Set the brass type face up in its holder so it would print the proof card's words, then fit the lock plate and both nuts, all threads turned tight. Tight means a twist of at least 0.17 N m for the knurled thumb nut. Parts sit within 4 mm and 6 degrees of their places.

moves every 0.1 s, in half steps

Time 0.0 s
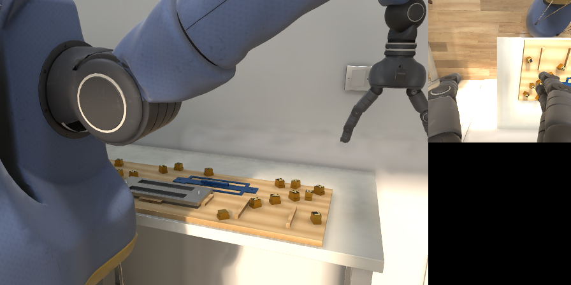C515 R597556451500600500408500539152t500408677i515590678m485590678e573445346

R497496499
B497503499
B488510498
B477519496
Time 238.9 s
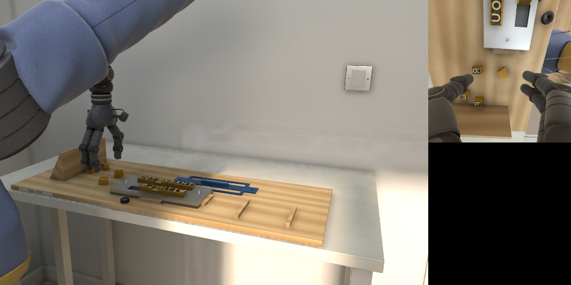C515 R413594524498600501472501404096t500436677i515554678m485554678e496457467

R494498501501424502500t500509500i500488500m500488500
R494496501501424502500t500509500i500488500m500488500
R497498502501424502500t500509500i500488500m500488500e493486495
R497496502500422504500t500509500i500488500m500488500
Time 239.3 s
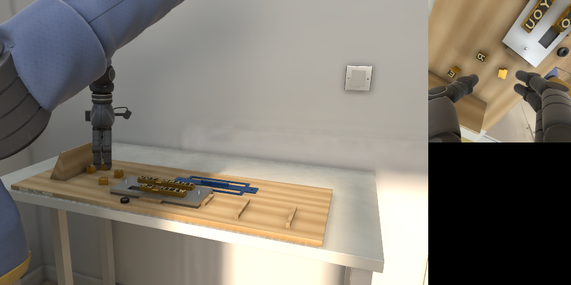C515 R413594525495600500528502404071t500446677i515540678m485540678e494454466

R494496501499422503500t500511500i500488500m500488500
R494498501499424503500t500512500i500495500m500494500e480484502
R495498503499424503500t500512500i500495500m500494500
R495496503499424503500t500512500i500496500
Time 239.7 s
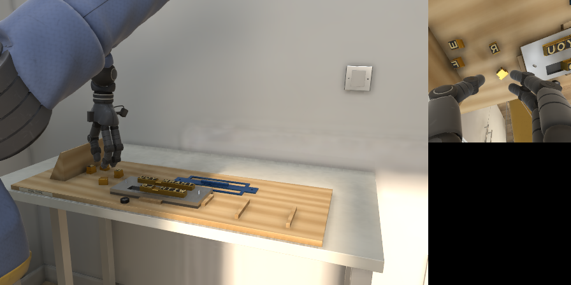C515 R412594525494600497576503435047t500460677i515530678m485530678e490449466

R494498501498424501500i500499500m500499500
R494498501498424501500t500503499i500496499m500496499e461478509
R492498502498424501500t500503500i500499500m500499500
R493496504498426501500t500502500i500498500m500498500
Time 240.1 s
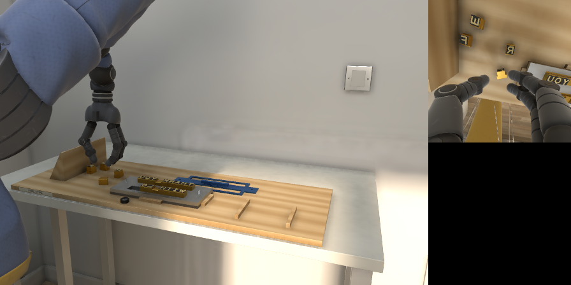C515 R411594526496600493599503486036t500468676i515526678m485526678e482444467

R494498501497432499500t500505499i500497499m500497499
R497496502497440499500t500501500i500499500m500500499e457480506
R496498500498452501500t500502500i500501500m500501500
R496498500500466500500
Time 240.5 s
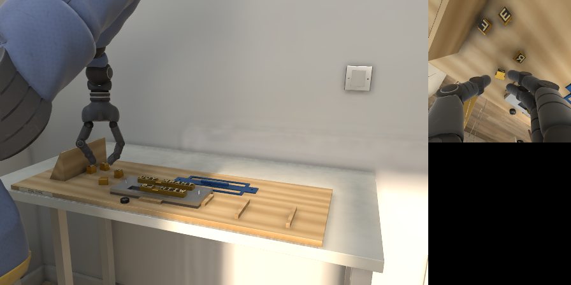C515 R411594526499599490596504527031t500471676i515525678m485525677e473440468

R497498499499478498500
R497502499499488498500
R496506500500496500500
R497512499
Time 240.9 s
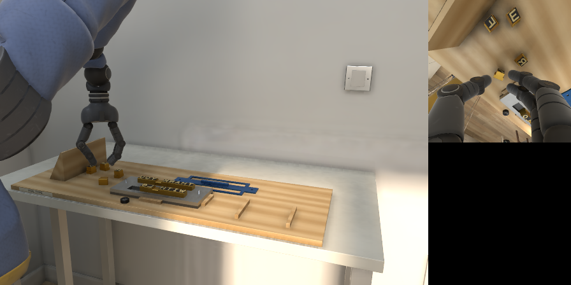C515 R411595526501599489591503541031t500472676i515526678m485526678e471440469

R497518499
R497520499
R497514499
R497508499
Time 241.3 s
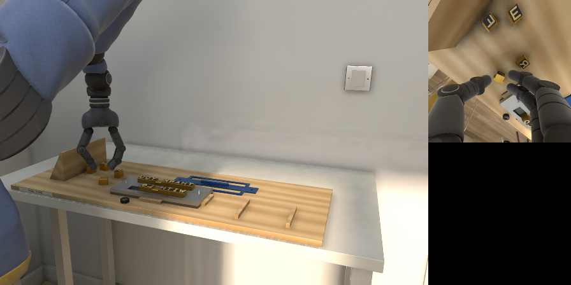C515 R411599526501599490591504540031t500472676i515526678m485526678e471442471

hold
hold
hold
R499502494512500500500t500501500i500499500m500499500
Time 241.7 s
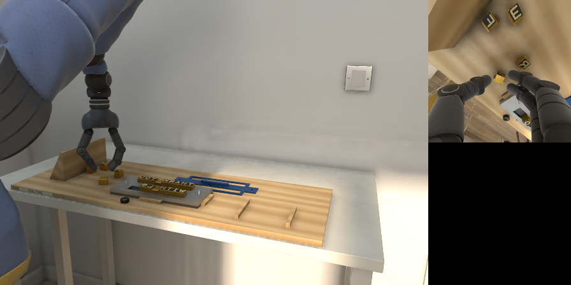C515 R411600526501600490591503540031t500472676i515526678m485526678e471443471

R499506491523500500500t500504499i500497499m500497499
R501510490523500500500t500501500i500499500m500499500e524496486
R499514494517500502500t500503499i500497499m500498499e516504495
R496520498t500500501i500500501m500500501
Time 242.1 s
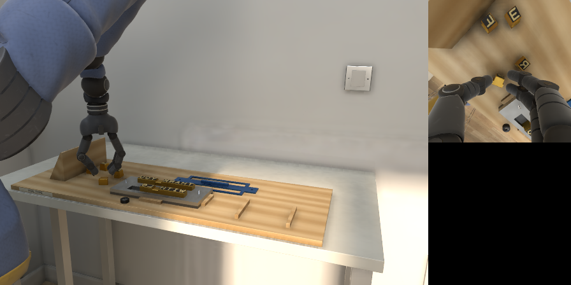C515 R411603525500600505591498540027t500475676i515524677m485524677e475441469

R497522499t500503500i500498500m500498500
R499520498t500506498i500496499m500496499e512526514
R499516498t500499500i500501500m500501500e520532511
R499512498e525532511
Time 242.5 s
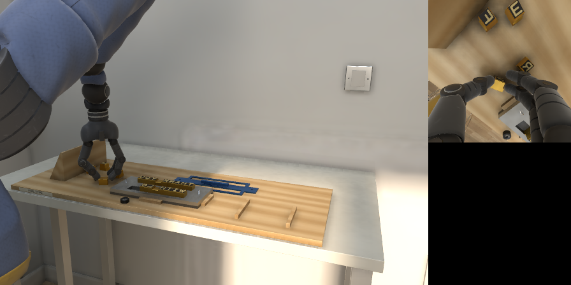C515 R411607525499600505591498540021t500478675i515522677m485522677e477446471

R496508498e522530510
Rt500498501e513518506
hold
R497498499
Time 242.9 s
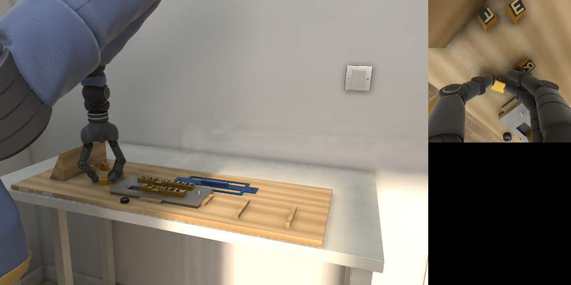C515 R411608525499600505591499540028t500474677i515524678m485524678e480449472

hold
Rt500504500i500497500m500497500
Rt500505500i500496501m500496501
Rt500505500i500496500
Rt500505500i500495500m500495500
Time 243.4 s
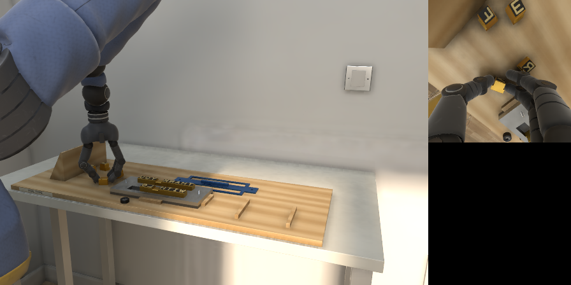C515 R411608525499600505591499540021t500478677i515521678m485521678e480449472

Rt500505500i500495500m500494500
Rt500500499i500495500m500499500
Rt500499499i500495500
Ri500495500
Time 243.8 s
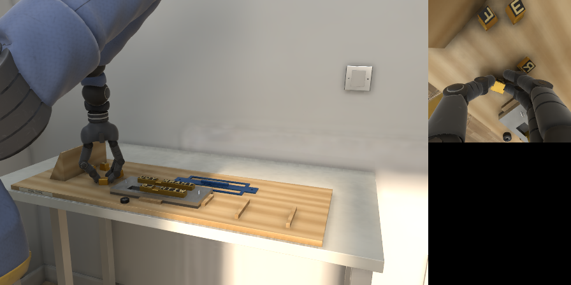C515 R411608525499600505591499540016t500479676i515516678m485520679e480449472

Ri500495500
Rt500499500i500495500
Ri500495500
Rt500501500i500499499m500497499
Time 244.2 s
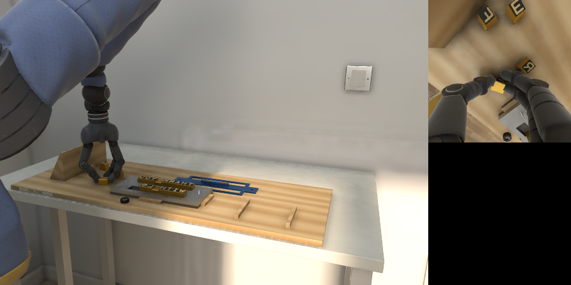C515 R411608525499600505591499540014t500479676i515510678m485520679e480449472

Rt500504499i500498498m500495498
Rt500507498i500497498m500493498
Rt500505498i500498499m500494498
Rt500505498
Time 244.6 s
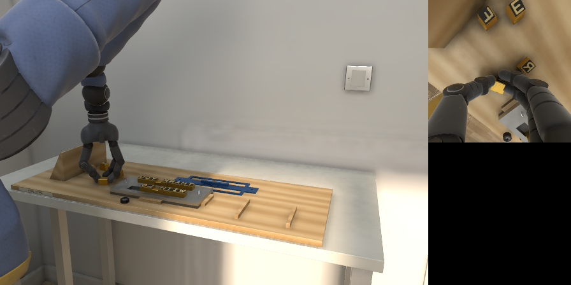C515 R411608525499600505591499540009t500481676i515507676m485519678e480449472

Ri500499500m500494498
Rt500504499
hold
hold
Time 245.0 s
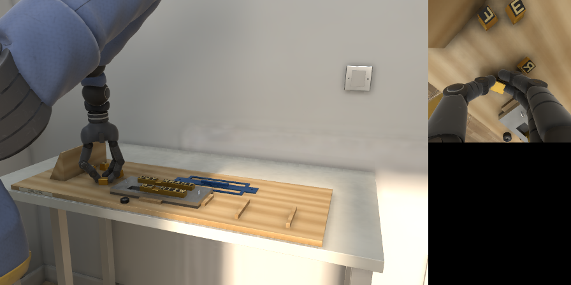C515 R411608525499600505591499540009t500481676i515506676m485519678e480449472

R497496499
R497486499
R498476497503500501500
R497474495512500500500
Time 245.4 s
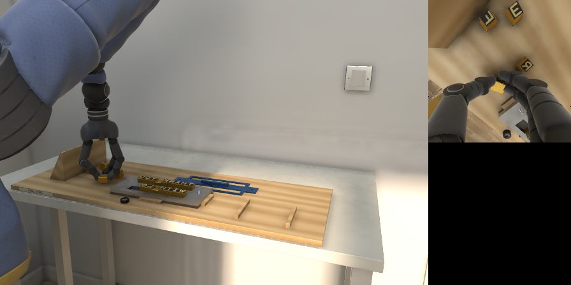C515 R411605525499600507591498540009t500481676i515506676m485519678e481448471

R496478493519500501500
R496486493529500502500t500505499i500499500m500492498
R496494493536500502500t500505498
R497500490542500501500t500506498
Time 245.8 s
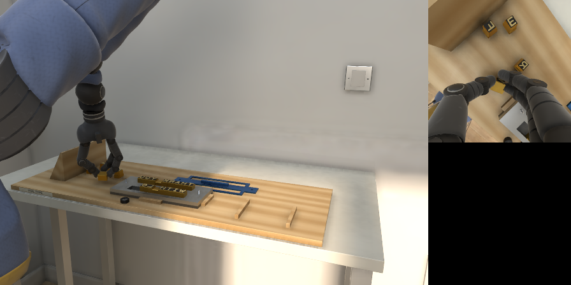C515 R411603524498596529592490539008t500481676i515505676m485519679e485446466

R496500489545500502500i500498499
R495502487545498502500e512516505
R496502489545498502500e511528515
R496502489545500502500e531564526
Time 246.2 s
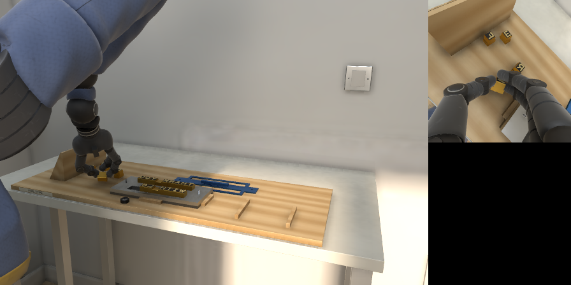C515 R410603523496581558592480535007t500482676i515504676m485519679e487448467

R494504490545500502500e534584536
R496506489545500502500e523592544
R494504490543500503500e508588546
R493502492531500501500e498562536
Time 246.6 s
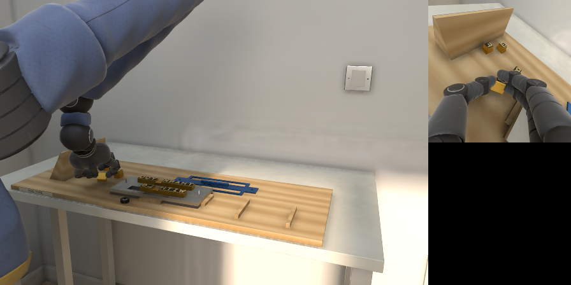C515 R410603521494563578592474528007t500482676i515504675m485519679e491465475

R495500496518500499500e492536523
R496498498512500500500
R498500497509500499500
R498500497509502499500
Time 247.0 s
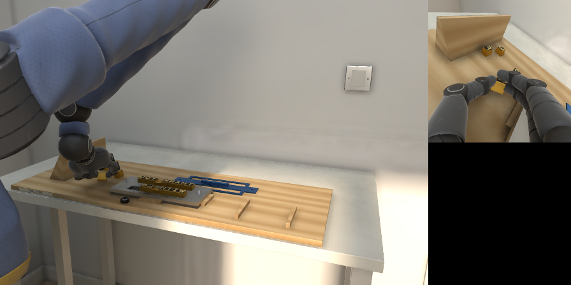C515 R410603521494555583592472526007t500482676i515504675m485519679e490470479

R494498497509502499500
R492498498509500499500m500491497
R499504494509500499500e517560518
R503506494509502499500e533604525
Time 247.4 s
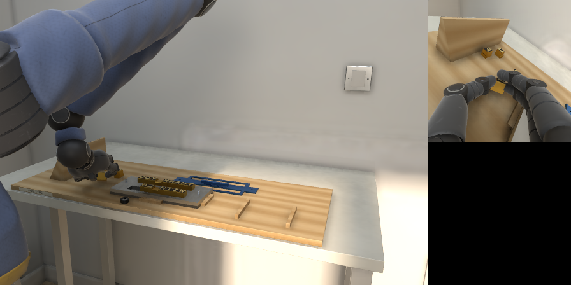C515 R410604520494549587593470523007t500482676i515504675m485519679e485475483

R498502497507500500500e532628528
R491498501508498502500e545628514
R486502499508498502500e588626477
R490504499510500501500e628628438
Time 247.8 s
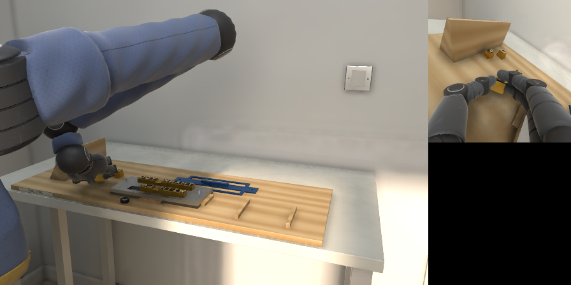C515 R408605521492545589593471523007t500482676i515504675m485519679e497500484

R503496498513502499500e632624424
R505490493512502497500e573576451
R491492489509500499500
R482492492510498501500
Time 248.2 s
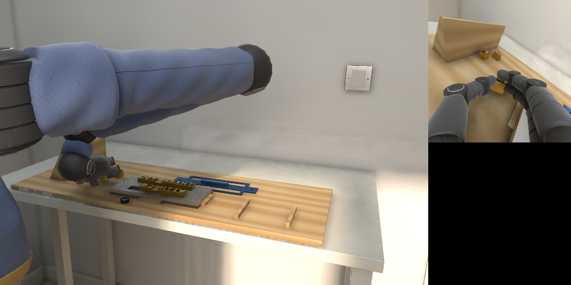C515 R410604521494539592593468519007t500482676i515504675m485519679e517519472

R484500493510498501500
R490500494507500500500
R498506497504502500500
R501508497
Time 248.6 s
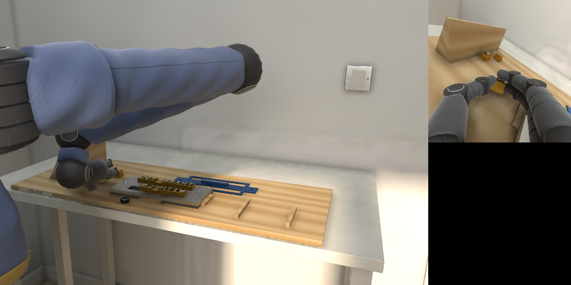C515 R410605521494534594593468518007t500482676i515504675m485519679e512519476

R496506498
R494504497
hold
hold
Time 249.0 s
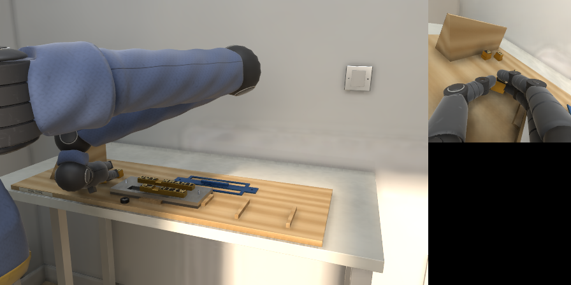C515 R410606520494534594593468518007t500482676i515504675m485519679e512520476

hold
hold
Re475456517
Re464434525
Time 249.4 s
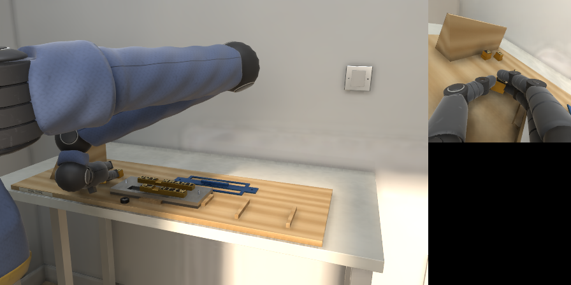C515 R410606520494534594593468518007t500482676i515504675m485519679e510518477

Re458432524
Re457434522
Re455434521
R496498500e452434521
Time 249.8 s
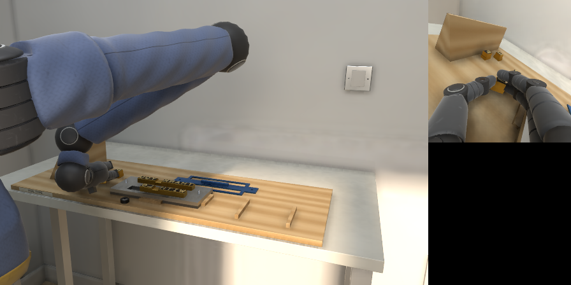C515 R410606520494534594593468518007t500482676i515504675m485519679e504507481

Rt500504499m500492497e451438519
Rt500501500m500497499
R495498499498500501500t500499500i500501500m500501500e491492505
Rt500498500i500502500m500502500e497504502
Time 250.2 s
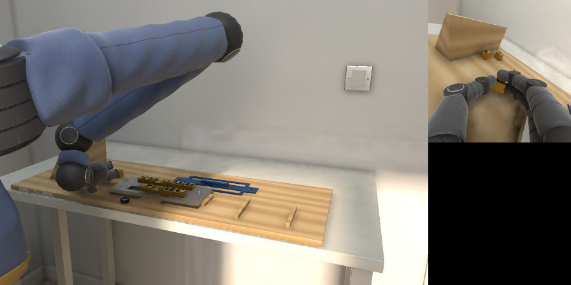C515 R410606520494535594593468518009t500481676i515504675m485520679e501501482

R496498498t500497500i500504500m500503500
Rt500496500i500505500m500504500
Rt500490500i500519502m500508500
Rt500493500i500519502m500505499
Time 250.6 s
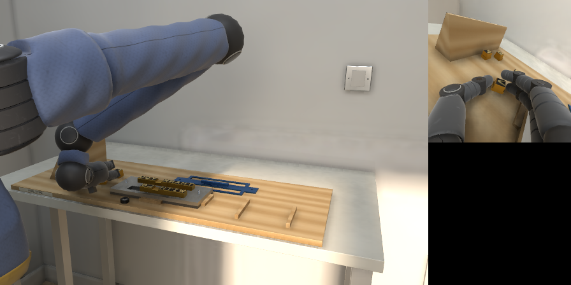C515 R409606520493535594593468518020t500475676i515512676m485525679e501502482

Ri500515502
R497494499492500498500i500507501
R493492500485500497500e547502469
R476494495486498499500i500502500e565562460
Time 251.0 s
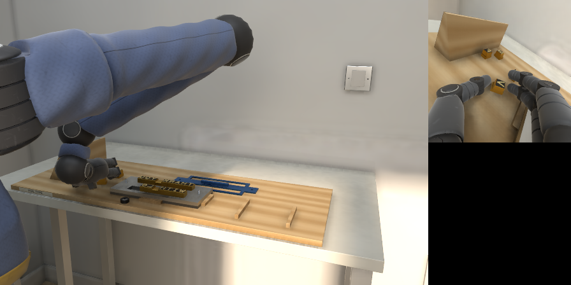C515 R409606521494541591593468520033t500471676i515526678m485528678e507503478

R462500490490496503500e552612470
R460496491494494501500i500501500e533628481
R475494496496496500500e525634474
R494490497497500499500e527634463
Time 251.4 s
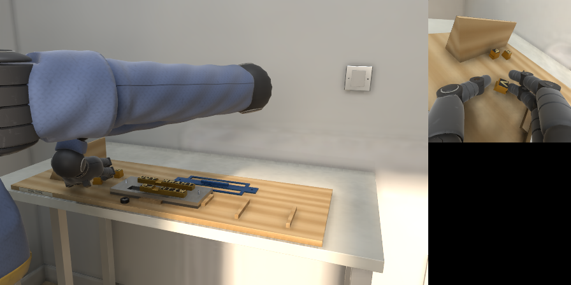C515 R405606521491546588592471525034t500471676i515527678m485528678e518530471

R515492498496504498500e533638449
R526494497498506497500e525608456
R510498497499502498500e499522494
R490496499497500499500e479442533
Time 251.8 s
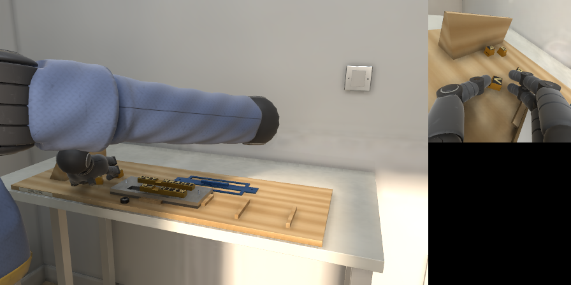C515 R408606521492548587592471524034t500471676i515527678m485528678e522549464

R484496500e471410546
R492494498495502499500e470404540
R501496495e470404536
R508492498494504497500e470400531
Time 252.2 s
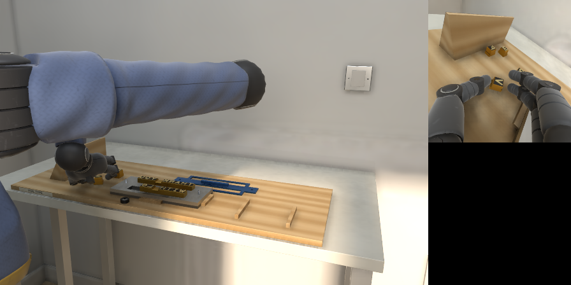C515 R408606521493550586592471525034t500471676i515527678m485528678e515529474

R509494499494504497500e480424518
R502492499494504497500e493456504
R498502497494502497500e501486495
R496492500495500499500
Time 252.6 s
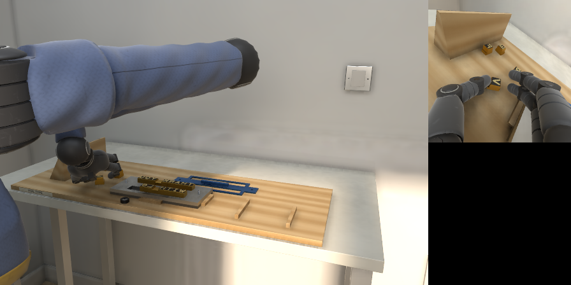C515 R410605521495554584592470524034t500471676i515527678m485528678e511516477

R495500496495500499500e515498489
R495494496495500499500e507486496
R492494498495500499500e509490492
R494496497496500500500e516496488
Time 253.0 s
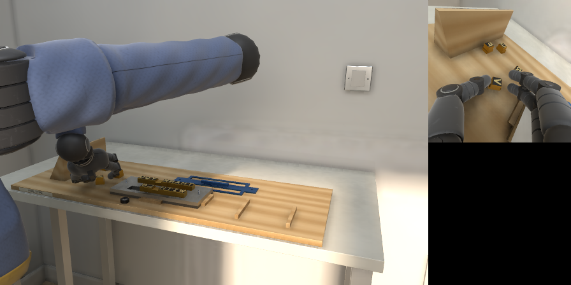C515 R410605521496557582592470525034t500471676i515527678m485528678e511513477

R495496496496500500500e516496488
R496498498495500499500e514492488
R495496499495500499500e514496488
R495498499493500500500e515498489
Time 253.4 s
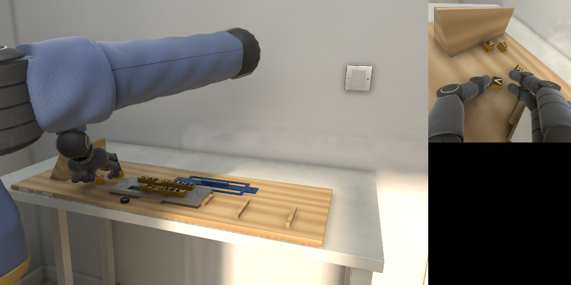C515 R409605521496560580592471527034t500471676i515527678m485528678e511510476

R496496498e513494490
R497494499487502498500e509468488
R497494502468502497500e510442481
R494490506454502496500
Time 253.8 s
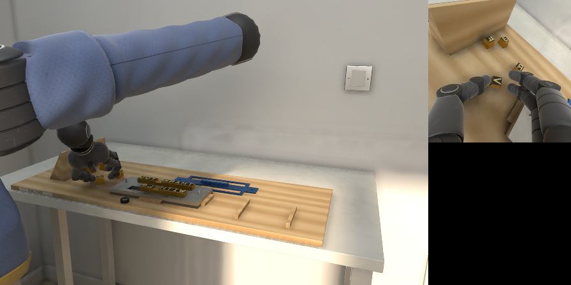C515 R410605521498572570592474530034t500471676i515527678m485528678e510502475

R493490504447502496500
R497492506441502494500
R498494508439502494500
R498496508436502493500e462446515
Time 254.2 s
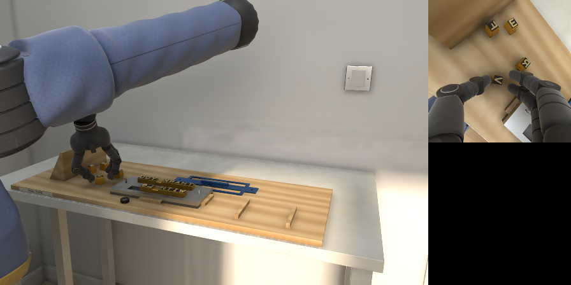C515 R409605522502594535591484537034t500471676i515527678m485528678e509493474

R497496506434502494500e431408521
R494496506446502494500e424406520
R496498505463502496500e439434514
R501498502480502498500e466466508
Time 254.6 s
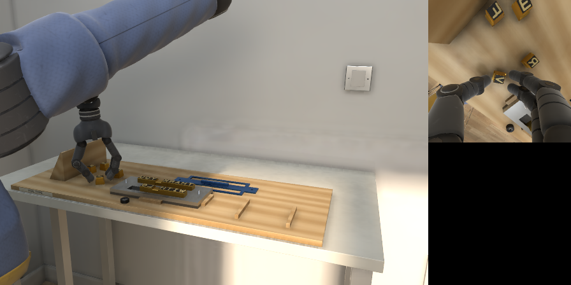C515 R409606522506600502591493540034t500471676i515527678m485528678e494476478

hold
hold
hold
R496498500
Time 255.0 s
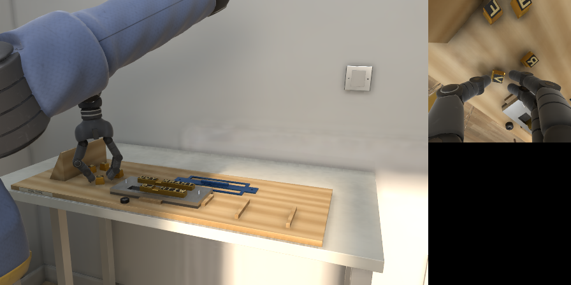C515 R410606522506600500591494540034t500471676i515527678m485528678e493474479

hold
hold
R496498500
hold
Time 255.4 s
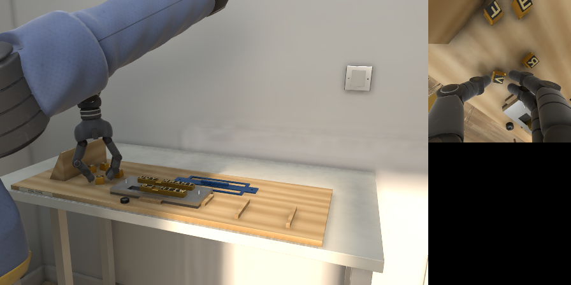C515 R409606522507600500591494540034t500471676i515527678m485528678e492474479

hold
R496500500500494500500t500501500i500499500m500499500
R494502501500490500500
R493504504500484500500t500504499i500497499m500497499
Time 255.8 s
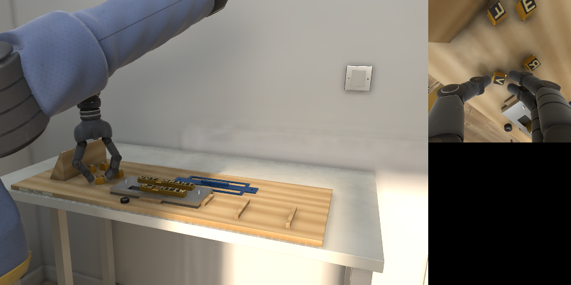C515 R409606523506600501589494545032t500472676i515527678m485527678e492474479

R490506506500480500500t500501500i500499500m500499500
R490504506500482500500t500503500i500498500m500498500
R493502504500486500500t500499500i500501500m500501500
Rt500503500i500498500m500498500
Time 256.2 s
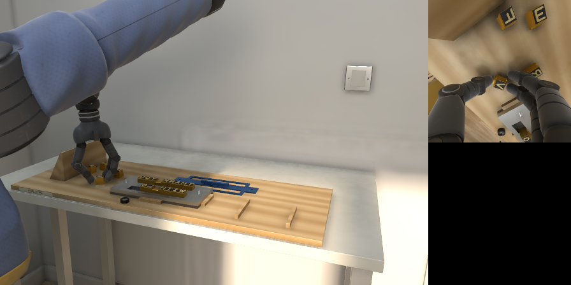C515 R407607524506600501583494555029t500474676i515525678m485526678e490474480

Rt500500501i500500501m500499500
Rt500503500i500498500m500497500
Rt500499500i500499500m500500501
Rt500499500
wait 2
R499498498
